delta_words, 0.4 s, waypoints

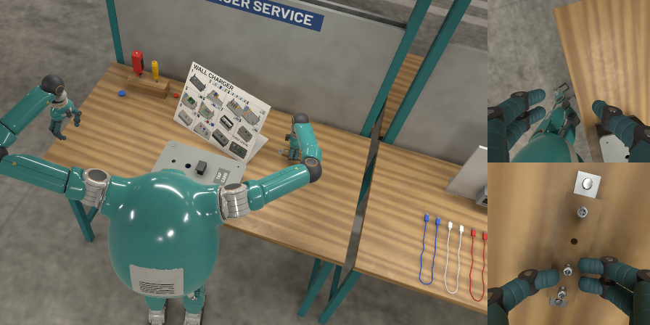R 357 1725 1286, 0 100 0, -5 0 -100, 19, tips 0 -18 129, 12 18 131, -12 17 131. L -542 1419 1123, 0 100 0, 59 0 81, 55, tips 0 37 146, 12 -36 147, -12 -35 146. Base. Camera 1737, 6 81 58, 100 -8 0

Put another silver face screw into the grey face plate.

R left 1 down 1 away 1 cw 1 close 13t500507501i500493500m500493500 L right 0 tipaway 0 close 1t500499499i500501500m500500500 B500500500
